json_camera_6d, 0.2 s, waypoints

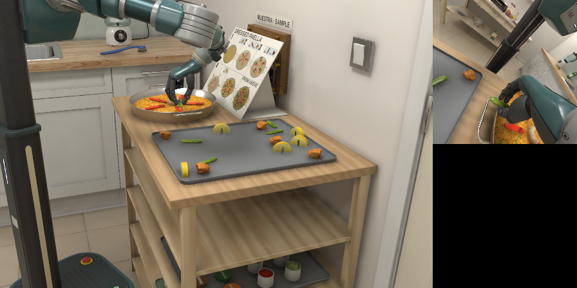R -121 -145 1478, -11 93 36, -97 -2 -24, 12, tips 15 33 124, 24 60 126, 7 60 125, -10 42 59, -22 40 53. Base. Camera 519, 1 -92 -38
{"arm": {"position": [-0.121, -0.145, 1.478], "rotation": [0.221, 0.377, -0.899, -0.969, -0.016, -0.245], "gripper": 0.012, "thumb": [0.015, 0.033, 0.124], "index": [0.024, 0.060, 0.126], "middle": [0.007, 0.060, 0.125], "ring": [-0.010, 0.042, 0.059], "little": [-0.022, 0.040, 0.053]}, "base": [0.000, 0.000, 0.000]}

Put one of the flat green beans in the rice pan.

{"arm": {"position": [-0.160, -0.163, 1.519], "rotation": [0.169, 0.382, -0.909, -0.976, -0.061, -0.207], "gripper": 0.000, "thumb": [0.015, 0.038, 0.123], "index": [0.023, 0.057, 0.125], "middle": [0.006, 0.058, 0.124], "ring": [-0.010, 0.042, 0.059], "little": [-0.021, 0.041, 0.053]}, "base": [0.000, 0.000, 0.000]}
